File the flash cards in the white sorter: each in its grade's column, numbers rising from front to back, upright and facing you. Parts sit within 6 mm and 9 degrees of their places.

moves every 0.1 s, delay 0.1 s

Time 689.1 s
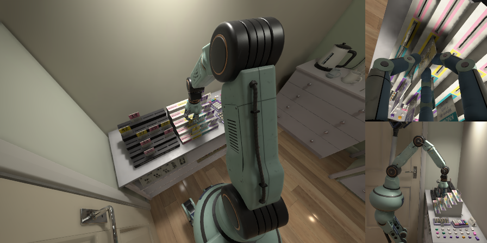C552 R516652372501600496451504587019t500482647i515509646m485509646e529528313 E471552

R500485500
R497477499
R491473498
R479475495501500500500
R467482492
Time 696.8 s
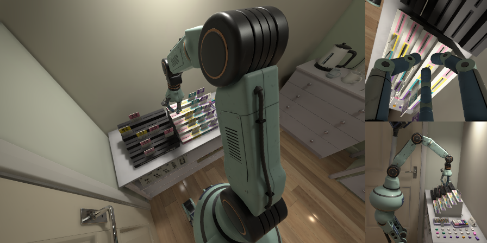C552 R486630368502600497452503587019t500482647i515509646m485509646e520524303 E471552

R456507475
R456507476
R457507477500500501500
R457508476
R457508476501500501500
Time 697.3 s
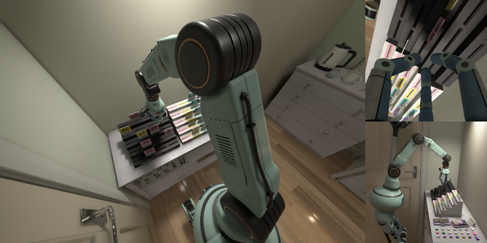C552 R462634355501600498452502588019t500482647i515509646m485509646e510526300 E471552

R460507478
R466506481
R474505486500500501500
R482503491
R491501495
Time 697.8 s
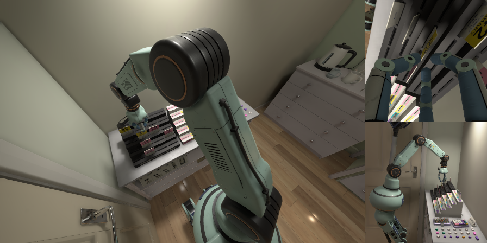C552 R444638345501600500452501588019t500482647i515509646m485509646e502529298 E471552

R497500498
hold
hold
hold
R500508501501500500500
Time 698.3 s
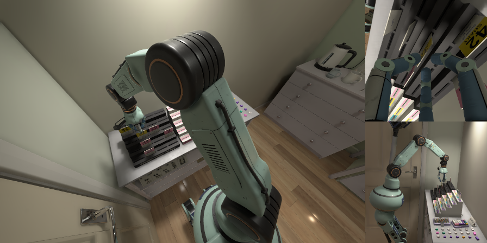C552 R442638344500600500452501588019t500482647i515509646m485509646e501530298 E471552

R501516501t500506499i496498500m504498500
R500518500
R500516500t500505500i496498500m504498500
R500509500t500504500i496498500m504498500
R500503500500500501500t500501500i498499499m502499499
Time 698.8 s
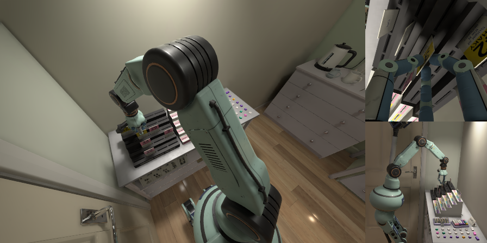C552 R443645344501600500452500588010t500488646i511507646m488507646e499532300 E471552

Rt500505498i493496497m507496497
Rt500501499i498499499m502499499
R500498500t500504498i495497498m505497498
R500490500t500507497i493495496m507495496
R500479500t500508496i492494495m508495495
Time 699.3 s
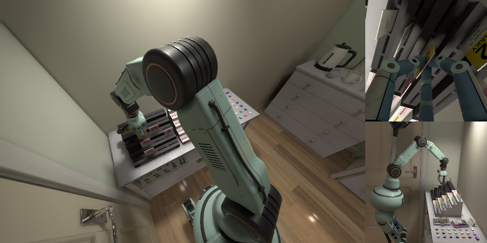C552 R443645344500600500452500588002t500490646i507505645m493505645e500531299 E471552

R500467500
R501460500m507495496
R504455502
R508454506499500499500
R520465515
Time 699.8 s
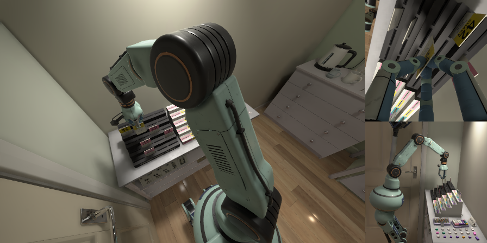C552 R444624345499600500452499588000t500491645i506504645m494504645e507525295 E471552

R531480524
R538493530
R540501532499500499500
R540504531
R540505531
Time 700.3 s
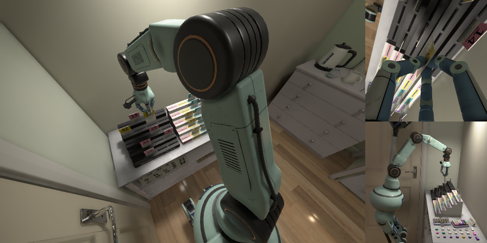C552 R461617359500600498452501587000t500491645i506504645m494504645e515523298 E471552

R540505531500500499500
R540505531499500499500
R540504531
R540505531
R540506531500500499500
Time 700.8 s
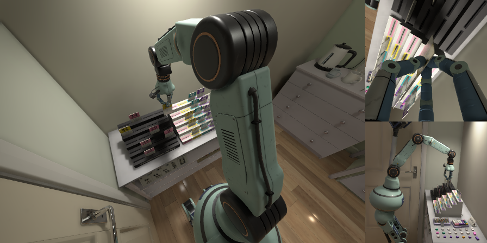C552 R483620376500600497452503587000t500491645i506504645m494504645e521525306 E471552

R539506530
R535508528
R530510524500500499500
R522511517499500499500
R513510510
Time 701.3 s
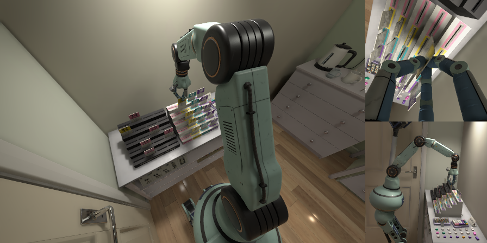C552 R502624390501600496452504587000t500491645i506504645m494504645e526531315 E471552

R506506504
R502502501
hold
hold
R500508499
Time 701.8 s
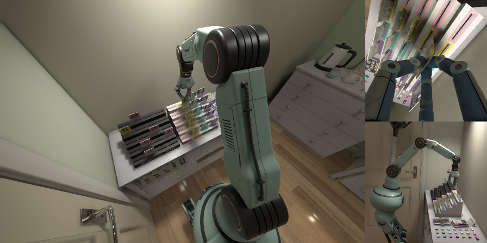C552 R505627392502600496452505587000t500491645i506504645m494504645e526531317 E471552

R500516499
R500516500
R500512500
R500510500
R500510500
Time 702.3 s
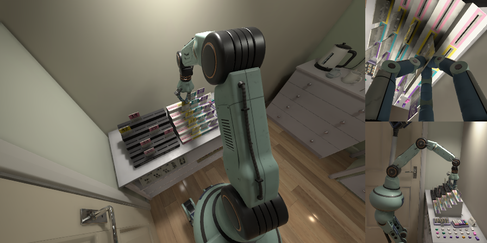C552 R505634392502600496452505587000t500491645i506504645m494504645e525533319 E471552

R500512500
R500513500
R500508500
hold
R500500500
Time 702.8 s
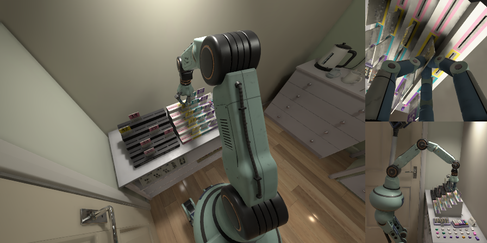C552 R505638392502600496452505587000t500491645i506504645m494504645e525535320 E471552

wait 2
Rt500503498i497497497m503497497
Rt500496500i504501500m496502500
Rt500492501i509504502m491504502
Rt500492501i509504502m491504502
Ri506504502m494503502
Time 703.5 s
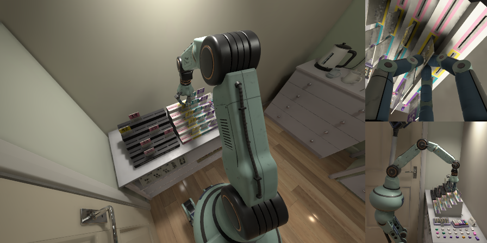C552 R505638392502600496452505587015t500484646i513507646m487507646e525535320 E471552

hold
Ri501501500
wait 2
R500498500
R500491500t500501500
R500483499
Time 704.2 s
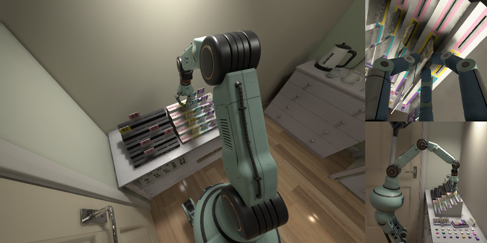C552 R505637392502600496452505587020t500481647i516509646m485509647e525534319 E471552

R497474498
R492468496
R479470488501500500500
R467476481
R459485476
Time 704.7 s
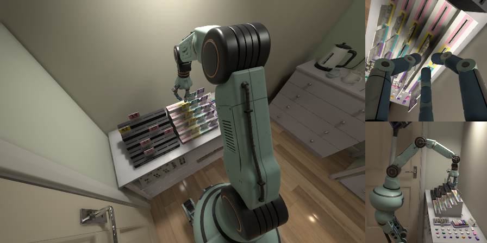C552 R496622387502600497452503587020t500482646i516509646m485509647e523529312 E471552

R454494475500500501500
R452500474
R452504473
R453507473501500501500
R453508474
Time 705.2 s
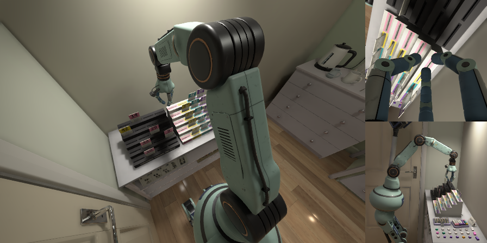C552 R473622374501600498452503587020t500482646i516509646m485509647e515527306 E471552

R452508474
R452508474
R453508473
R453508473500500501500
R452508474501500501500
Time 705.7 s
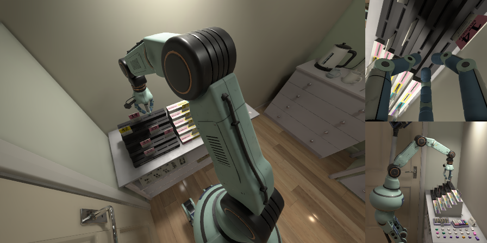C552 R445626358501600498452502588020t500482646i516509646m485509647e503531303 E471552

R453508474
R458507476
R463506479500500501500
R472505485
R480504489501500501500
